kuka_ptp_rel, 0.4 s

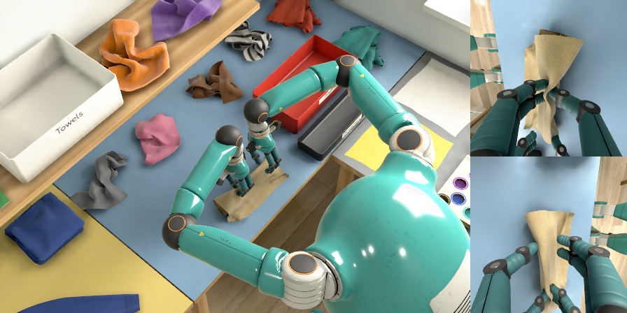R joints 105 52 -69 104 -85 92 75, 464 -87 66, -13 0 -99, -99 1 13, 29, tips 0 -26 146, 12 21 147, -12 21 147. L joints 105 42 -68 97 -89 94 79, 468 26 60, -11 0 -99, 99 0 -11, 0, tips 0 6 144, 12 -8 145, -12 -8 145. Torso joints 364. Base. Camera -197 725 1614, 40 -41 -82, -76 -65 -4

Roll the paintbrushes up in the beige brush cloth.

R: PTP_REL {A1 -0.21, A2 0.62, A3 0.09, A4 1.74, A5 -1.43, A6 -0.97, A7 0.99}
R: GRIP(44.9)
R: SET_index({index_x 0.0, index_y 1.4, index_z 0.3})
R: SET_middle({middle_x 0.0, middle_y 2.3, middle_z 0.3})
L: PTP_REL {A1 -0.75, A2 0.28, A3 -0.50, A4 1.15, A5 -1.85, A6 -1.25, A7 1.00}
